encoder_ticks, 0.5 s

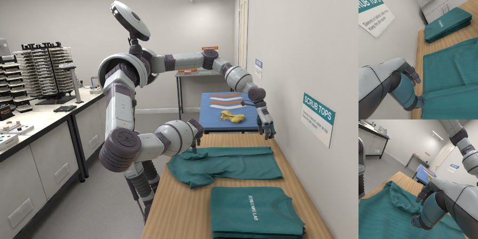R joints 43 69 -67 133 88 -35 -42, 352 -101 137, 3 27 -96, 6 96 27, 43, tips 21 26 154, 30 90 155, 6 90 155. L joints 101 29 -118 81 108 -31 -27, 767 40 143, 5 9 -99, -39 92 7, 43, tips 21 -26 153, 30 -90 155, 6 -90 154. Torso joints 558. Base. Camera 436 -1324 763, -13 93 -35, 99 11 -7
2533,2830,1290,3564,3044,1648,1568,43,21,26,154,30,90,155,6,90,155,3198,2376,703,2966,3272,1698,1746,43,21,-26,153,30,-90,155,6,-90,154,558,0,0,2048

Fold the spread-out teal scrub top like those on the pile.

2550,2885,1351,3462,3254,1630,1383,45,21,25,154,30,90,155,6,90,155,3241,2479,657,3161,3224,1762,1781,45,21,-25,153,30,-90,155,6,-91,154,558,0,0,2048
